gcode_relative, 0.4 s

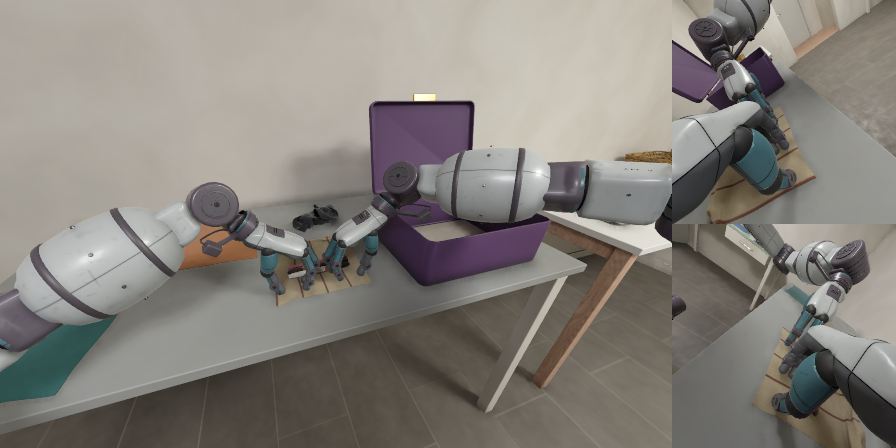R 737 -196 824, 0 9 -100, -2 100 9, 37, tips 21 29 153, 30 87 155, 6 87 154. L 727 -50 823, 0 -8 -100, -2 100 -8, 38, tips 21 -29 153, 30 -87 155, 6 -87 154. Base. Head -16 28. Camera 277 -25 1216, 85 -24 -47, -28 -96 0

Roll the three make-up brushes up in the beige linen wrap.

T1 G91 G1 X0.0 Y0.6 Z-0.3 A0.0 B0.0 C0.0 S34.7
T1 M100 (thumb) -0.1 2.4 -0.1
T1 M100 (index) 0.0 -1.1 -0.7
T2 G91 G1 X-0.2 Y0.0 Z-2.4 A0.0 B0.0 C0.0 S34.3
T2 M100 (thumb) 0.1 -1.4 -0.1
T2 M100 (index) 0.0 2.6 -1.0
T2 M100 (middle) 0.0 1.1 0.0
